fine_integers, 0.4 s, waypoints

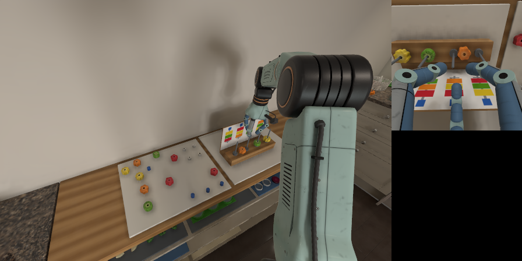R 444 -321 183, 0 1 -100, 52 85 1, 33, tips 0 -25 147, 21 12 147, -21 12 147. Base. Head -27 39. Camera 46 171 662, 69 -35 -63, -45 -89 0
44389,-32061,18256,-8475,-30188,-142,3299,0,-2545,14676,2065,1217,14665,-2090,1192,14655,0,0,0,-4715,6878

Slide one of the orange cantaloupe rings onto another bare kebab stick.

44791,-29937,11032,-9752,-29791,-143,4230,0,-2992,14658,2523,1500,14659,-2552,1438,14647,-5,9,0,-4708,6881
